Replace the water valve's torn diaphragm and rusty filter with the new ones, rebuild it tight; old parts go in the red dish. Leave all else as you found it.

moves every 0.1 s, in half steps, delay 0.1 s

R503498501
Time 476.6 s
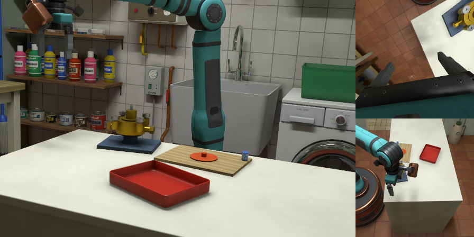C512 R405526581500600500584500445110

R512500497500516500500
R526504492500540500500
R556510483498562501500
R585518476498570501500
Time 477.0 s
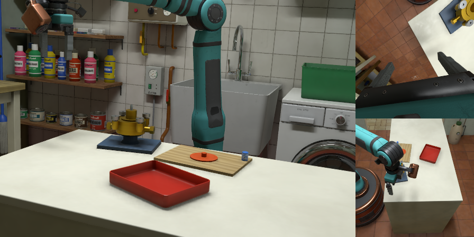C512 R408527580500600500575500434110

R613526464500572500500
R629530459500572500500
R639534454500572500500
R643534455500572500500
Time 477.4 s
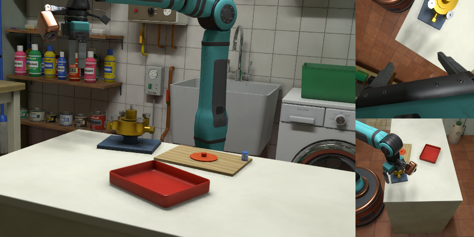C512 R427532574500600500539500408110

R642534456500574500500
R641534454500574500500
R637534457498574500500
R629532460498572500500
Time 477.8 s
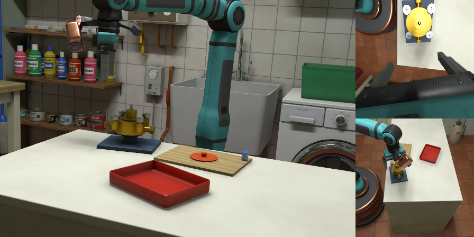C512 R452538566499600501495501400110

R603526468498572498500
R577518476500572498500
R546510485499558498500
hold
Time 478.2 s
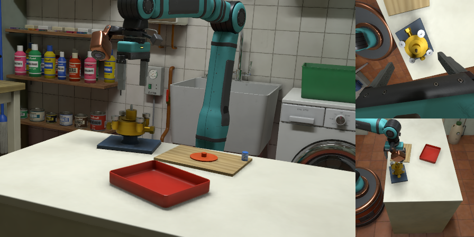C512 R469543560499600500453500412110

hold
hold
R501498502500500500500
hold
R502498499500510500460
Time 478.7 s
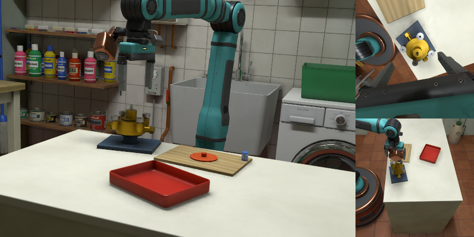C512 R471544560500600500445500417110

R505506489500546500460
R510514476500586500460
R517526464500612500460
R521532454500620500468
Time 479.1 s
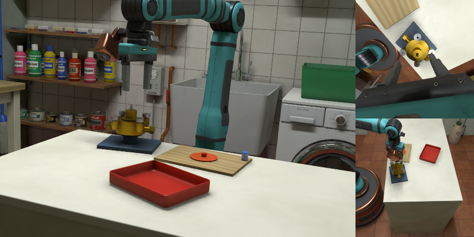C512 R472545558500600500427500432066

R522536455500622500500
R517536464500626500500
R511528478500604500500
R506514490498562500500
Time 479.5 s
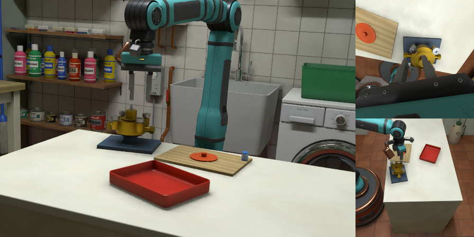C512 R475551550500600501400500500034

R502502498
R500498502500504498500
hold
hold
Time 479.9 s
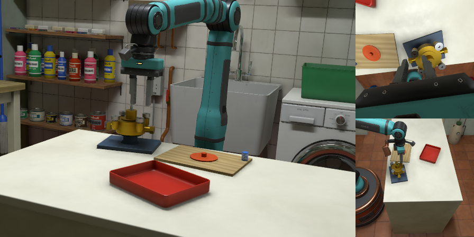C512 R476553548500600500404500527034

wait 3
R501496504
hold
hold
R502496501
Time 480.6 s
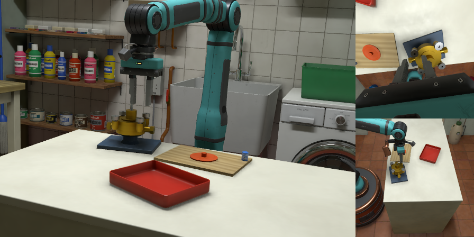C512 R476553549501600500404500527034

hold
hold
R500510500
R500522500
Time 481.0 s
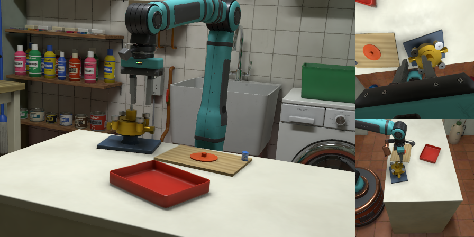C512 R476553549501600500404500527034

R500542500
R502552501
R502550501
R502536501
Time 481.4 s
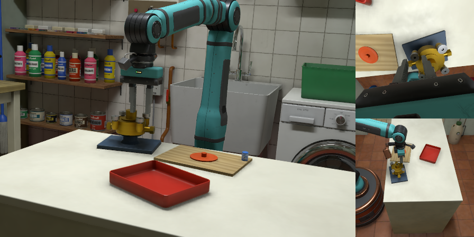C512 R476560548501600500404500527034

R501520502
hold
hold
hold
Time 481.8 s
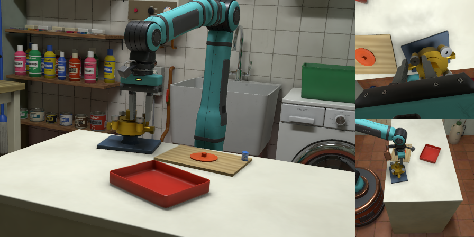C512 R476564548501600500404500527034

R501496502500456500466
R501498502500410500500
R500498502498374500500
R500498502498368500500
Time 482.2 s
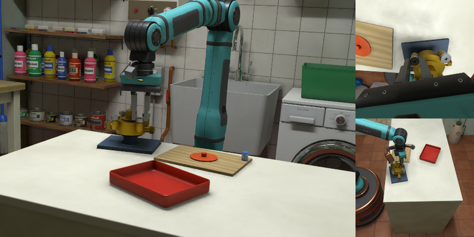C512 R476564548500600501400500505023

R502498502498368500500
R502498501500368500500
R502498501500368500500
R501498501500368500500
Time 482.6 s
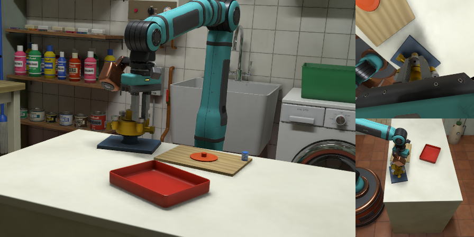C512 R476564548500600500428500431023

R501498502500368500500
R501498502500368500500
R502498502500368500500
R502498502500368500500
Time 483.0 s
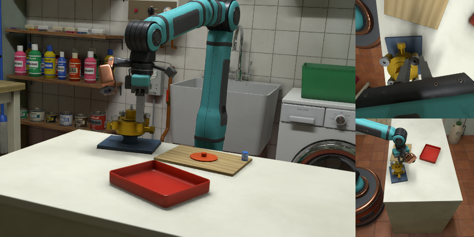C512 R476564548500600500501500400023

R502498502500368500500
R501498503500368500500
R502498504498368499500
R503498503499366499500
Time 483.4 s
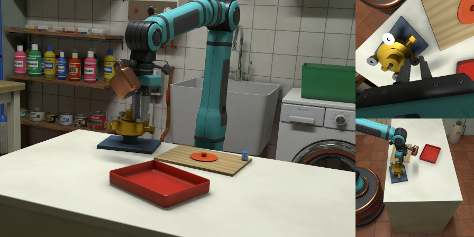C512 R476564548499600500580500440023

R502498503500366500500
R501498504500368500500
R500498502500368500500
R502498502500368500500
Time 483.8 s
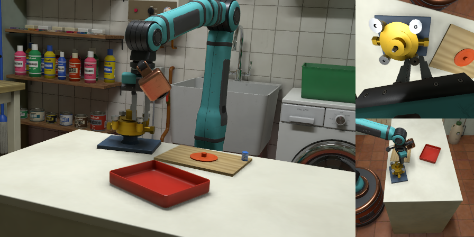C512 R476564548500600499599501517023

R501498502502368501500
R501498503500368500500
R500498503500368500500
R500498503502368499500
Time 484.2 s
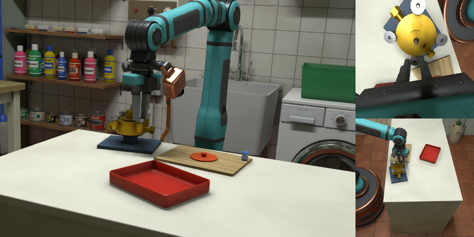C512 R476564548500600499555501583023

R501498502500368500500
R501498502500368500500
R500498502500368500500
R500498502500368500500
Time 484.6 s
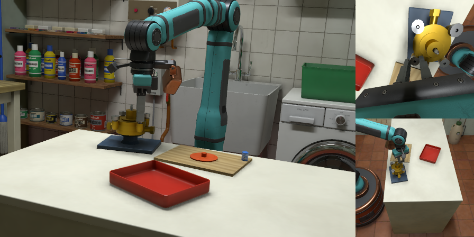C512 R476564548501600500477501597023

R499498502500388500500
R501498503500430500500
hold
hold
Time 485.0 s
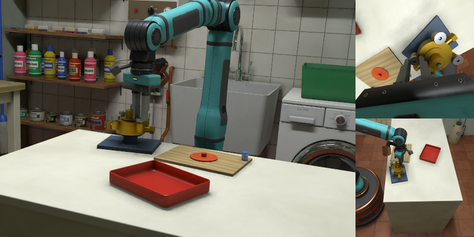C512 R476564548501600500426500567023

hold
R501498502501546502510
R501498502501592502508
R501498501500626500500
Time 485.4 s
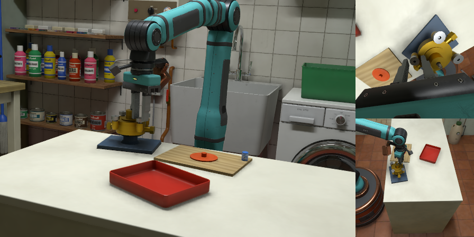C512 R476564548500600500435500576033

R500498500500632500500
R499498502500632500500
R500498502500632500500
R500498502498632500500
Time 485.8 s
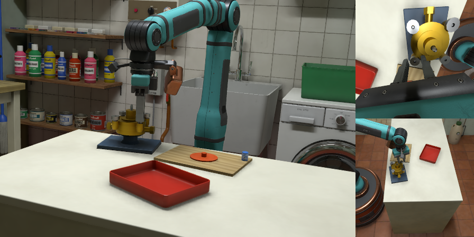C512 R476564548500600501510499600031

R502498502498632500500
R501498502498632501500
R501498502500632500500
R501498501500632500500
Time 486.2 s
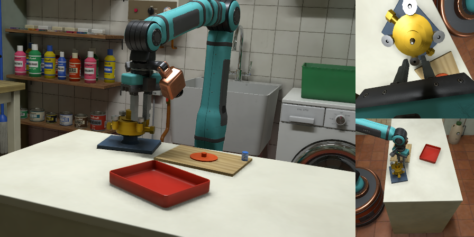C512 R476564548500600500573500569031

R502498501500632500500
R501498503500632500500
R500498502500632502500
R500498502500632502500
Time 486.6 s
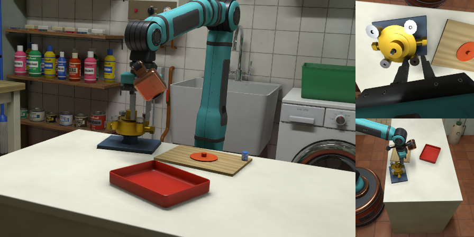C512 R476564548500600500599500484031

R501498502501632502500
R501498502500632500500
R501498502498632501500
R502498501499632502500
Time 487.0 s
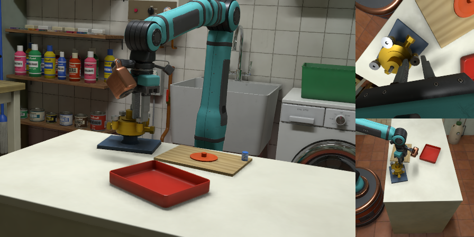C512 R476564548500600500556500417031

R502498501499634502500
R502498501500634500500
R500498502500632500500
R500498502500632500500
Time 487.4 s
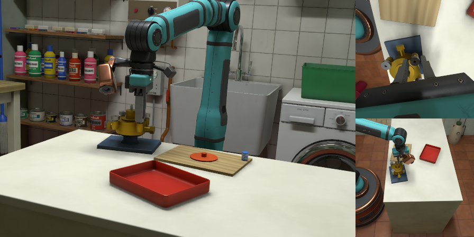C512 R476564548500600500478500403031

R501498502500632500500
R501498502500632500500
R501498501501632499500
R502498501501632498500
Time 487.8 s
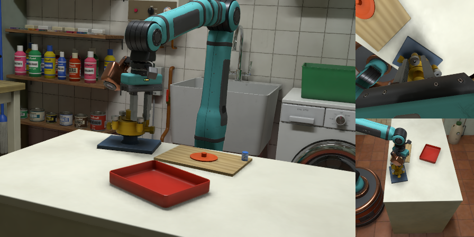C512 R476564548500600500414500449031

R502498501500632500500
R501498502500612500500
R500496502500570500500
hold
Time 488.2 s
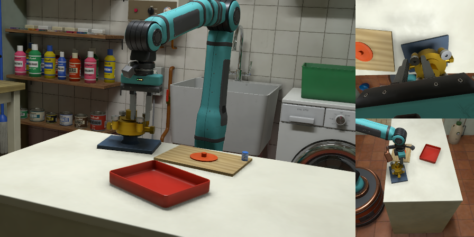C512 R476564548500600500402500522031

R500498500
hold
hold
R501498502500454500469
R501498502500408500500
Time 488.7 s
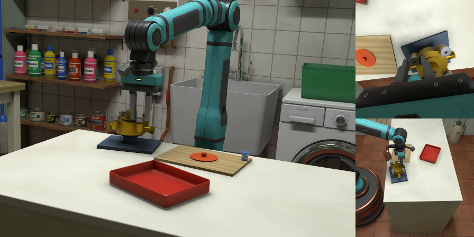C512 R476564548500600500404500528031

R500498502500374500500
R502498502500368500500
R502498502500368500500
R501498503500368500500
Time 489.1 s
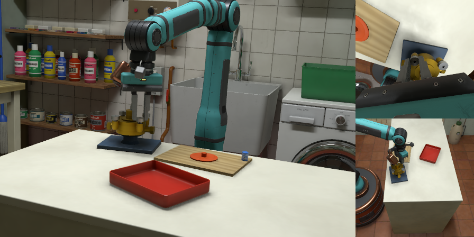C512 R476564548500600500406500466021

R502498501500368500500
R501498501500368500500
R501498502500368500500
R501498502500368500500
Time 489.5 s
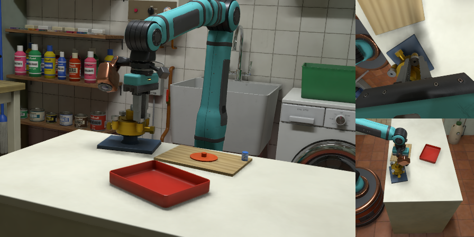C512 R476564548500600500451500413021

R500498502500368500500
R502498502500366500500
R502498502500366500500
R501498503500368500500
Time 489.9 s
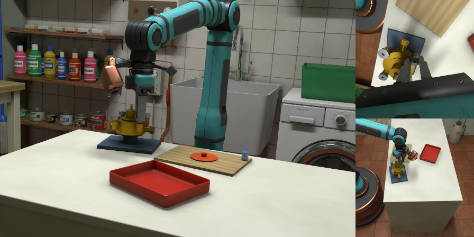C512 R476564548500600500540500408021

R502498501500368500500
R501498501500368500500
R501498502500368500500
R501498502500368500500
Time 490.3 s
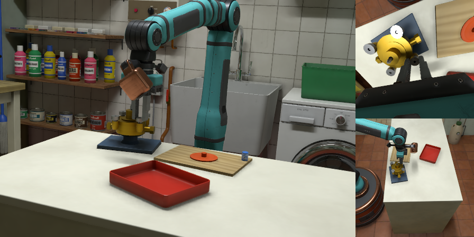C512 R476564548500600500594500467021

R500498502500368500500
R502498502500368500500
R501498502500368500500
R501498503500366500500
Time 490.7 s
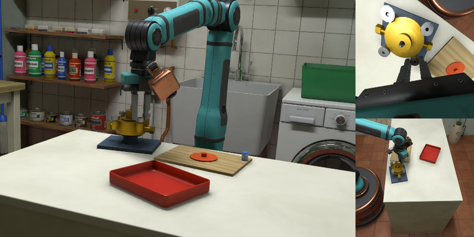C512 R476564548500600500589500546021

R502498501500366500500
R501498502500368500500
R501498502500368500500
R501498502500368500500
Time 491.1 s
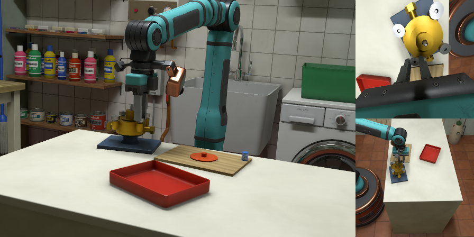C512 R476564548500600500527500596021

R500498502500368500500
R502498502500368500500
R501498503500388500500
R502498501500430500500
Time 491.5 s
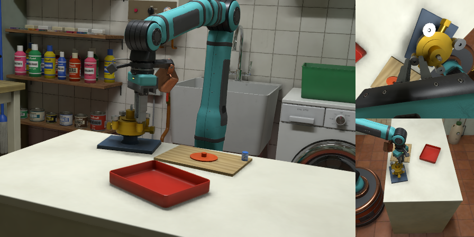C512 R476564548500600500449500586021

hold
R501498501
hold
hold
R501498501500546500510
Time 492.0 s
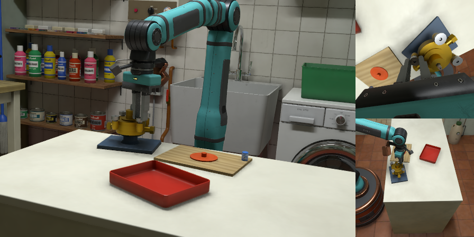C512 R476564548500600500425500567021

R501498501500590500509
R501498501500624500500
R500498503500632500500
R501498503500632500500
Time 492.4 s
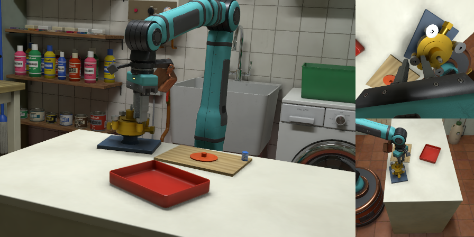C512 R476564548500600500460500591030

R500498502500634500500
R500498502500632500500
R500498502498632500500
R501498502498632501500
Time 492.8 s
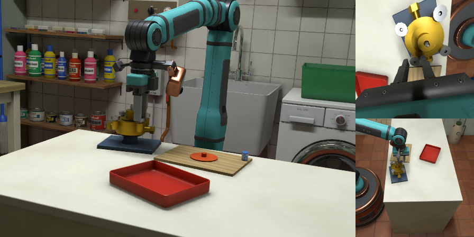C512 R476564548500600501539499592030

R501498502498632501500
R501498501500632500500
R502498501500632500500
R502498501500632500500
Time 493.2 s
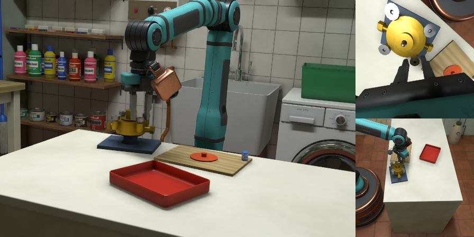C512 R476564548500600500594500535030

R500498502498632500500
R500498502498632502500
R501496502501632502500
R503496501501632502500
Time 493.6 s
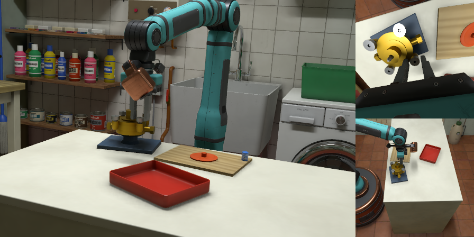C512 R476564548500600500589500455030

R501498502500634500500
R502498501499634502500
R501498503500632500500
R502498501500632500500
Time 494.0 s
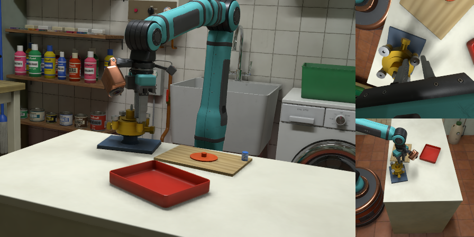C512 R476564548500600500528500404030

R500498502500632500500
R500498502500632500500
R501498502500632500500
R501498502500632500500
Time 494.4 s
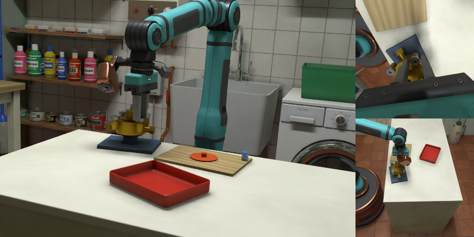C512 R476564548500600500450500414030

R501498501501632501500
R502498501502632501500
R502498501500632500500
R500498500500612498500
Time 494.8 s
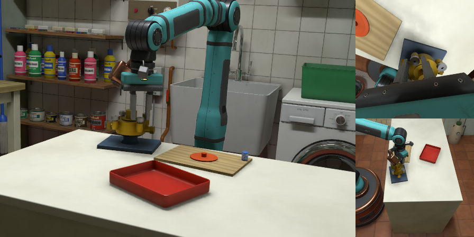C512 R476564548500600500403500477030

R500498502500570498500
hold
hold
hold
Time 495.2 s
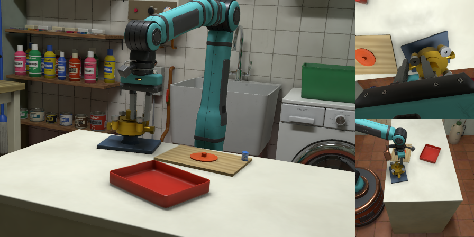C512 R476564548500600500404500527030

R501498502500454500470
R501498502500408500500
R500498502500374500500
R500498502500368500500
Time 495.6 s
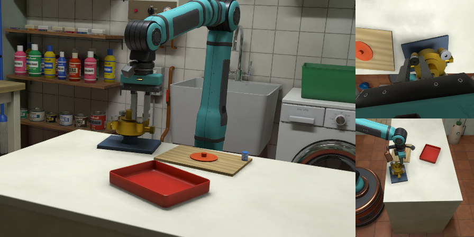C512 R476564548500600500400500505023

R502498500500368500500
R502498501500368500500
R502498501500368500500
R501498501499368499500
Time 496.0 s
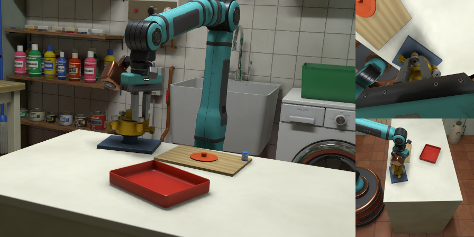C512 R476564548500600501421500439023

R501498502499368498500
R501498502499366498500
R502498502500366500500
R502498502500368500500
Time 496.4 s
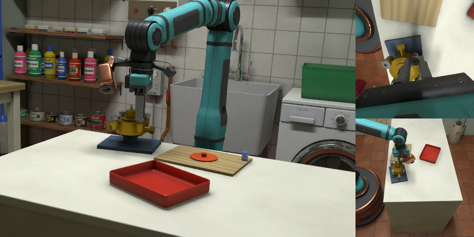C512 R476564548500600500500500400023

R502498502500368500500
R501498503500368500500
R502498501500368500500
R501498501500368500500
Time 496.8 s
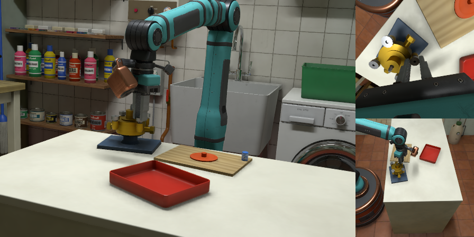C512 R476564548499600500573501432023

R501498502499368498500
R501498502500368500500
R500498502500368500500
R502498502500366500500
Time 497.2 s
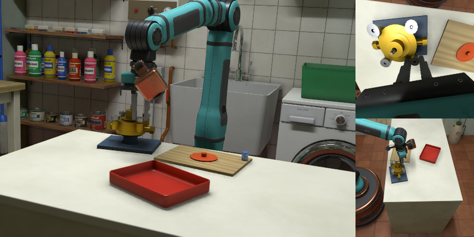C512 R476564548500600499600500496023

R501498502500366500500
R501498503500368500500
R500498503500368500500
R501498502501368502500
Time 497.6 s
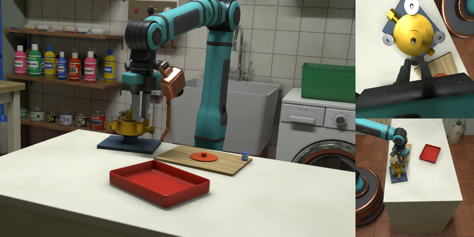C512 R476564548500600499563501577023

R501496502501368502500
R501496502500368500500
R500494502500368500500
R500494502502368500500
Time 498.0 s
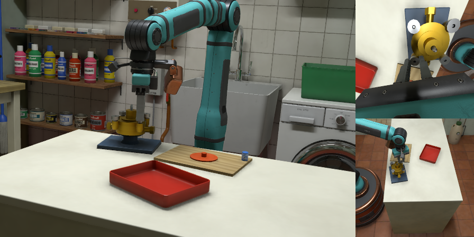C512 R476564548500600500487501599023

R501494503500388500500
R502494501500430500500
hold
R501494501
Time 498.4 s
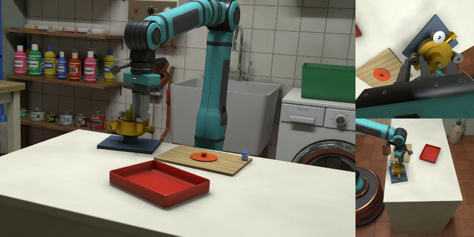C512 R476564548501600500427500568023

hold
hold
R501498502
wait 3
R501496502500542500510
R501494501500586500508
